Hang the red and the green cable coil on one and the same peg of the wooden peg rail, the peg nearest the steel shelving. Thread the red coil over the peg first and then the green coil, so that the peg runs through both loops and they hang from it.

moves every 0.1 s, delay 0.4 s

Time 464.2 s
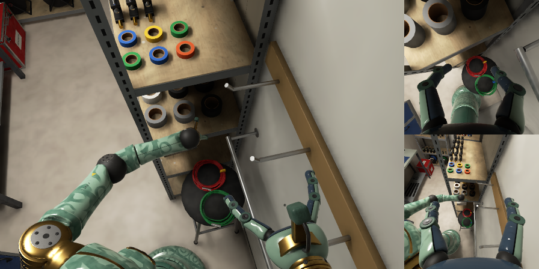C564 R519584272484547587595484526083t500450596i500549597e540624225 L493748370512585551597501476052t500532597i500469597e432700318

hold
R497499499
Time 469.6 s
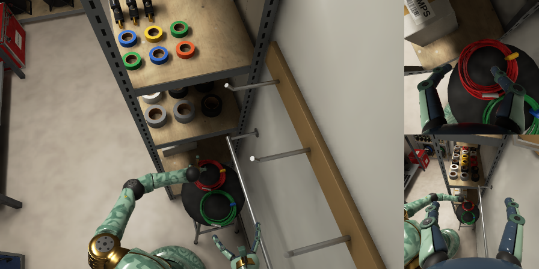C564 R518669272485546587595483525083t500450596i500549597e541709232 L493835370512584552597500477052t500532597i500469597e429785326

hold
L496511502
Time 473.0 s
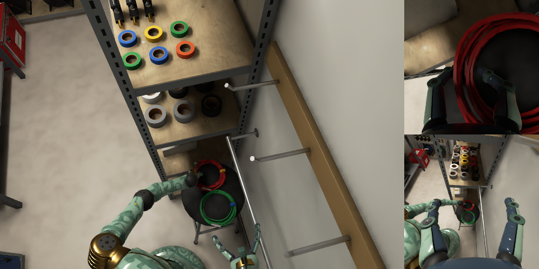C564 R518670271485546587595483525083t500450596i500549597e541710232 L490861373513583554597500477019t500513595i500484596e438795319

L496451484500504492500
L496448479500506490500
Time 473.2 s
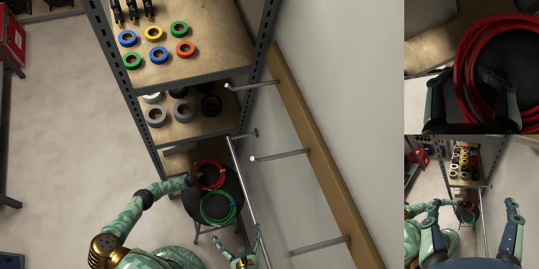C564 R518670271485546587595483525083t500450596i500549597e541710232 L490860373513583554597500476019t500513595i500484595e436795320

L496447476500507489500
L496447476500507489500
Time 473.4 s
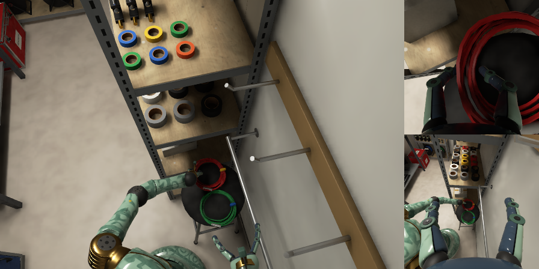C564 R518670271485546587595483525083t500450596i500549597e541710232 L489853372515583554597498475019t500515595i500485594e430793323

L495447479500507488500
L495446483500507487500
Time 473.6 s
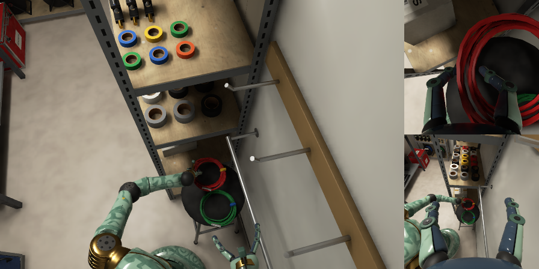C564 R518670271485546587595483525083t500450596i500549597e541710232 L489843369521582554596493472019t500515595i500485594e422790325

L496444489501505486500
L496443494502504486500t500464469i500541459
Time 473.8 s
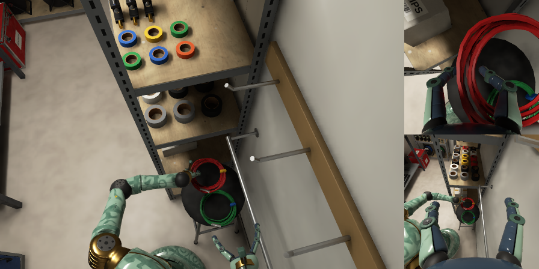C564 R518670271485546587595483525083t500450596i500549597e541710232 L488829362532579552593485466019t500515595i500485594e411785328

L496443499502503486500
L496444502502502486500
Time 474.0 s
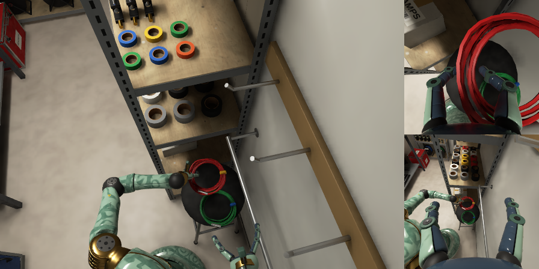C564 R518670271485546587595483525083t500450596i500549597e541710232 L487820359539577551590479463019t500515595i500485594e408783328

L497444505503501486500
L497444508503500487500
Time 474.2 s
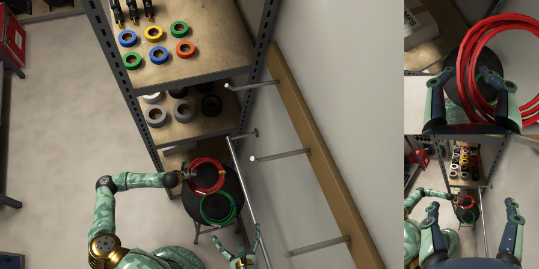C564 R518670271485546587595483525083t500450596i500549597e541710232 L486808357548572550586470459019t500515595i500485594e403779328

L497444510503500487500e495483502
L497444511503499486500e496484502
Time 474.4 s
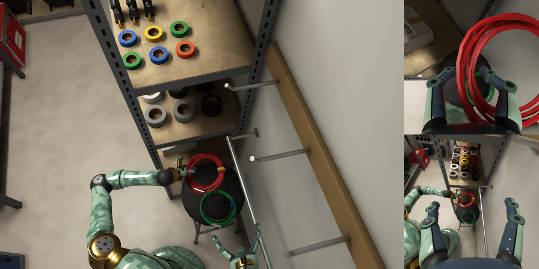C564 R518670272485546587595483525083t500450596i500549597e541710232 L486796356557566550582463456019t500515595i500485594e399775329

L497444509503499486500e501484503
L498444508504499487500
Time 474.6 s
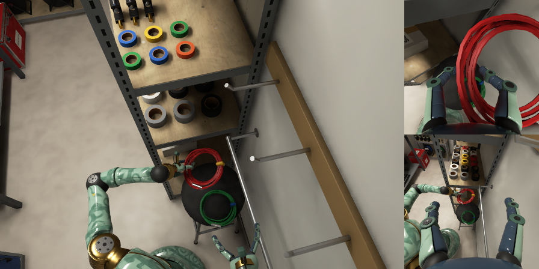C564 R518670272485546587595483525083t500450596i500549597e541710232 L485784358563559551577456455019t500515595i500485594e397772329

R499499499 L498443506504500487500
L498443505504500487500
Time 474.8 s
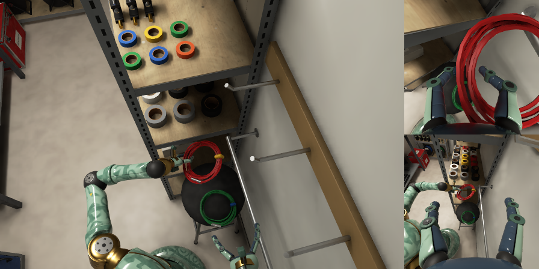C564 R518670272485546587595483525083t500450596i500549597e541710232 L485769361570549552572448453019t500515595i500485594e395766329

L498444504504499487500
L499444503504499488500
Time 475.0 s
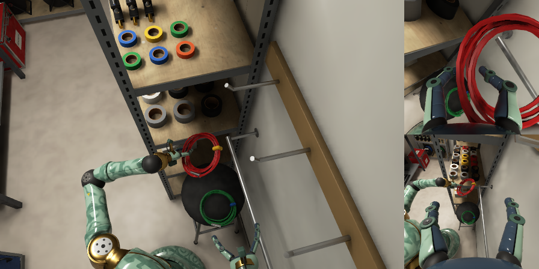C564 R518670272485546587595483525083t500450596i500549597e541710232 L484760362573543554568444453019t500515595i500485594e395765330

L499443502504499488500
L499443501504499488500
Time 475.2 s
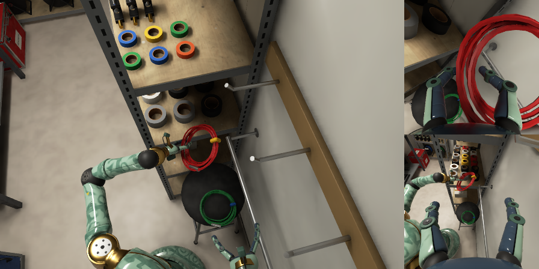C564 R518670272485546587595483525083t500450596i500549597e541710232 L484748364576534555563439451019t500515595i500485594e396762330

L499443500505499488500
L500443500505499488500t500467472i500543457
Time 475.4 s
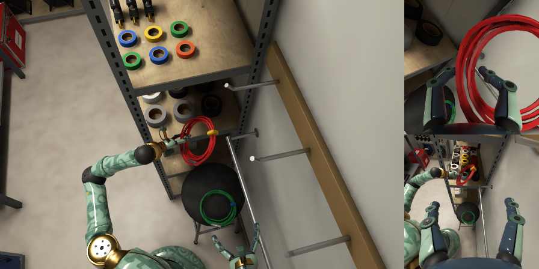C564 R518670272485546587595483525083t500450596i500549597e541710232 L484735365579525556557435449019t500514595i500485594e398759331

L500443499504499488500
L499443499504499488500t500468474i500544455e519475499
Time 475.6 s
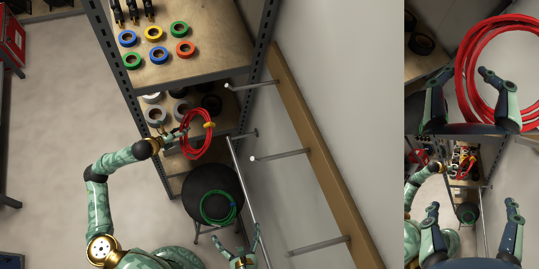C564 R518670272485546587595483525083t500450596i500549597e541710232 L484723366580517558552432448019t500513594i500484594e401755332

L499444498505499488500e517474497
L500447498505499489500t500469475i500545453
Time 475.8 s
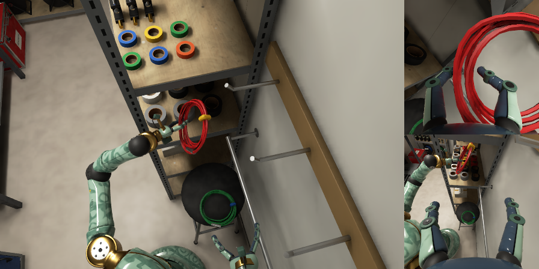C564 R518670272485546587595483525083t500450596i500549597e541710232 L484708367581505559545430445019t500512594i500483595e407749333

L500455498504500491500
L500465498502500493500
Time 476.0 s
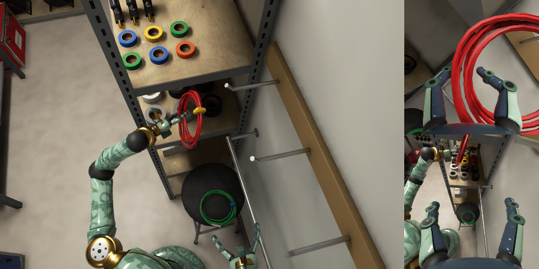C564 R518670272485546587595483525083t500450596i500549597e541710232 L484695367580496559539428443019t500511593i500482595e411744333

L499480498501499495500
hold
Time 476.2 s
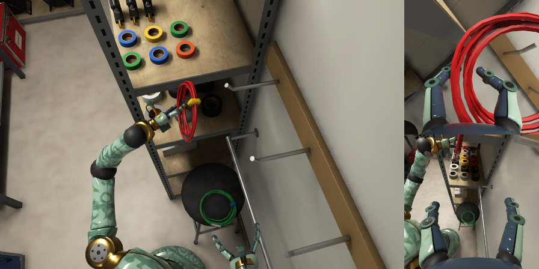C564 R518670272485546587595483525083t500450596i500549597e541710232 L484686367580489560534427441019t500511593i500482595e412741333

hold
L499499499
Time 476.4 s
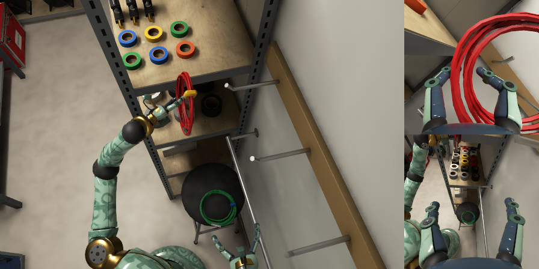C564 R518670272485546587595483525083t500450596i500549597e541710232 L484676367579482559529427438019t500511593i500482595e416736331

L501499499
L513499502500498497500
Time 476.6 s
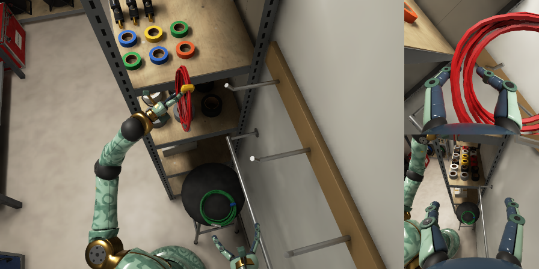C564 R518670272485546587595483525083t500450596i500549597e541710232 L484671366578478559527426438019t500511593i500482595e418734331

L528500505499495493500t500469476i500544452
L538501507498494492500
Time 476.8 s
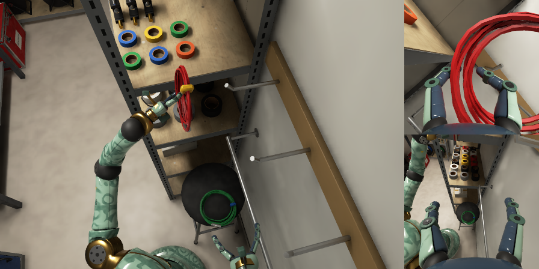C564 R518670272485546587595483525083t500450596i500549597e541710232 L484671367577478559527427438019t500511593i500482595e418734331

L542501507497493492500
L543502506496494495500
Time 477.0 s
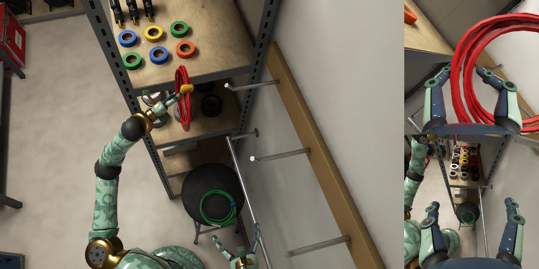C564 R518670272485546587595483525083t500450596i500549597e541710232 L484671367577478559527427438019t500511593i500482595e418734331

L543503505494495499500t500470478
L541507505491497504500
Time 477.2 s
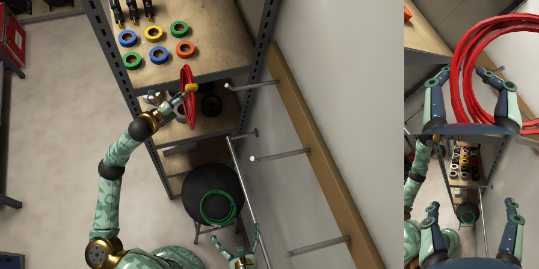C564 R518670272485546587595483525083t500450596i500549597e541710232 L490671368574474562525425439019t500511593i500481595e423734331

L539512505489499507500
L536517505491499507500
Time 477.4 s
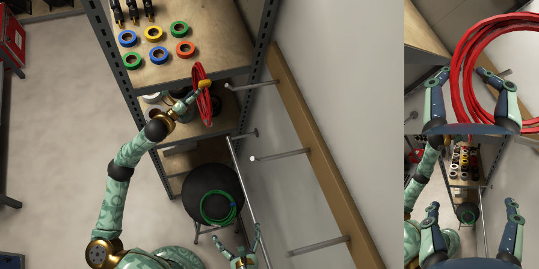C564 R518670272485546587595483525083t500450596i500549597e541710232 L499672370569471566524423441019t500511593i500481595e432733329

L531521504493499506500
L522524502494500504500
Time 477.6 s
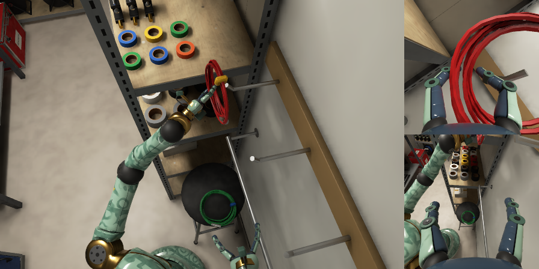C564 R518670272485546587595483525083t500450596i500549597e541710232 L509673372567473570525420445019t500511593i500481595e440730326

L513525501496500502500
L504522501
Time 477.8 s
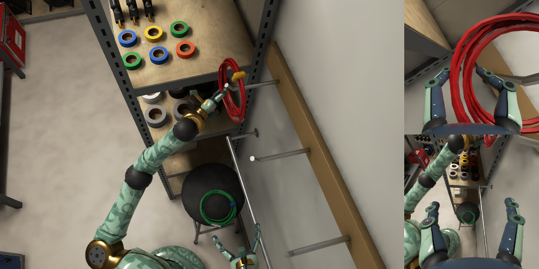C564 R518670271485546587595483525083t500450596i500549597e541710232 L518675373567483572530417452019t500511593i500481595e448726320

L499517500499499500500
L497510499
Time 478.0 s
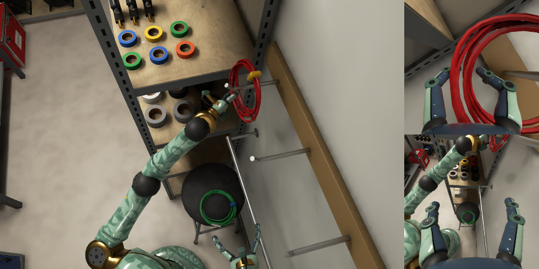C564 R518670271485546587595483525083t500450596i500549597e541710232 L526680375567489573534417456019t500511593i500481595e456722312

L498504498499500500500
L497502500
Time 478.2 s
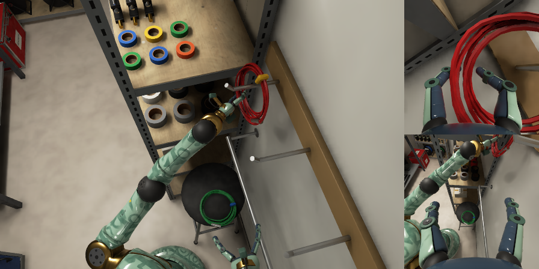C564 R519670271485546587595483525083t500450596i500549597e541710232 L530685375568493573536416459019t500511593i500481595e458724311

hold
Lt500474484i500541466
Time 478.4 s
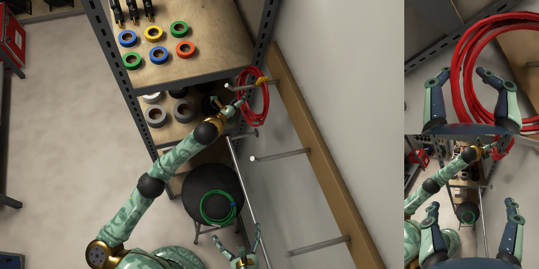C564 R518670272485546587595483525083t500450596i500549597e541710232 L530689375567493574536416459019t500511593i500482595e457728315

L497502501t500490496i500523490
Lt500501500i500499500
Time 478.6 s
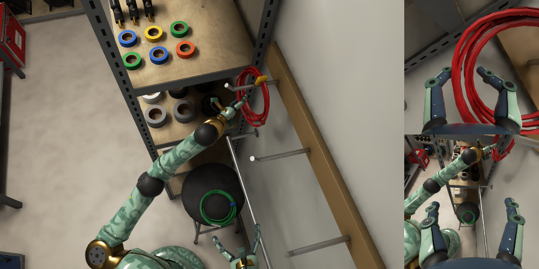C564 R518670271485546587595483525083t500450596i500549597e541710232 L531690375567493574536416459019t500512594i500482595e457728316

L497502500t500502500i500496500
Lt500503500i500494500
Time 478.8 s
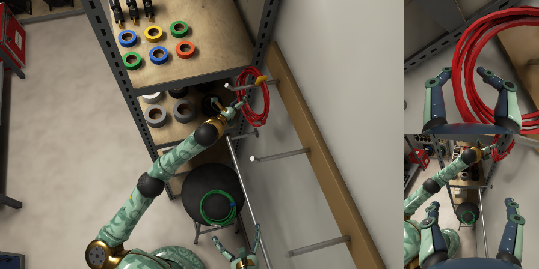C564 R518670271485546587595483525083t500450596i500549597e541710232 L531690375567493574536416460019t500512594i500483595e457728316

Lt500514501i500486501
Lt500517501i500489501
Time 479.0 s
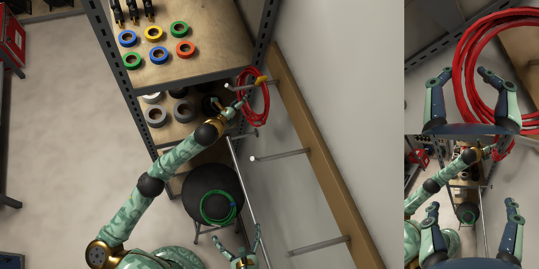C564 R518670271485546587595483525083t500450596i500549597e541710232 L531690375567493574536416460019t500513594i500483595e457728316

Lt500513501i500492501
Lt500504500
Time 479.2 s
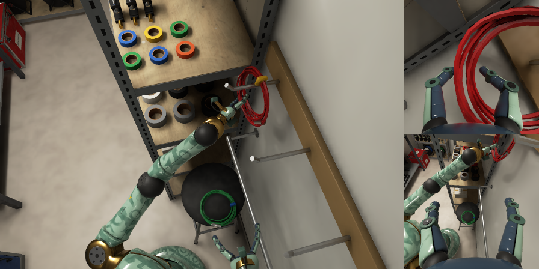C564 R518670272485546587595483525083t500450596i500549597e541710232 L531691375567494574536416460024t500516595i500482595e457729316

hold
Lt500499500
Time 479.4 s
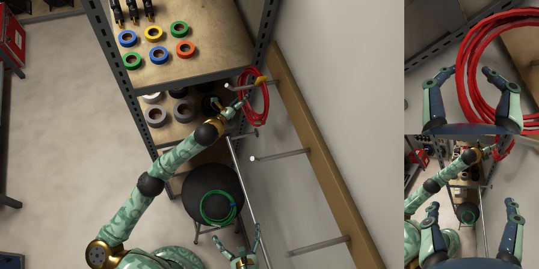C564 R518670272485546587595483525083t500450596i500549597e541710232 L530691375567494574536416460033t500521595i500477596e457729316

L497500498
hold
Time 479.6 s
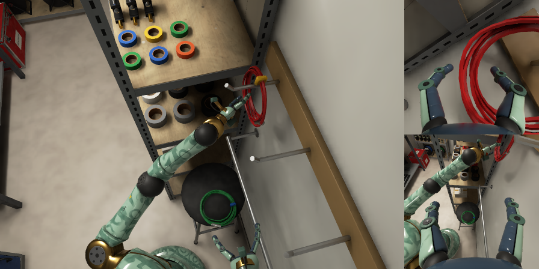C564 R518670272485546587595483525083t500450596i500549597e541710232 L530691375567494574536416460052t500532596i500470597e456729316

hold
L497500498
